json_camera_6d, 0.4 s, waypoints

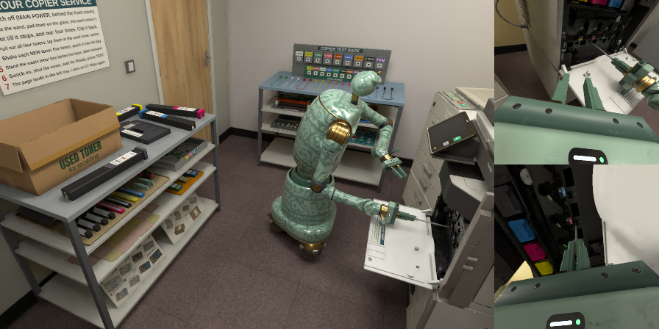R 843 274 1569, 92 22 -34, -2 86 51, 4. L 897 69 1771, 42 73 -55, -89 22 -39, 28. Base. Camera 1629, 0 -86 -50
{"right": {"position": [0.843, 0.274, 1.569], "rotation": [-0.403, 0.461, -0.791, -0.019, 0.860, 0.511], "gripper": 0.004}, "left": {"position": [0.897, 0.069, 1.771], "rotation": [0.158, -0.650, -0.743, -0.895, 0.224, -0.386], "gripper": 0.028}, "base": [0.000, 0.000, 0.000]}

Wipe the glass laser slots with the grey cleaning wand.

{"right": {"position": [0.881, 0.285, 1.556], "rotation": [-0.396, 0.461, -0.794, -0.057, 0.851, 0.522], "gripper": 0.000}, "left": {"position": [0.897, 0.069, 1.771], "rotation": [0.158, -0.650, -0.743, -0.895, 0.224, -0.386], "gripper": 0.028}, "base": [0.000, 0.000, 0.000]}
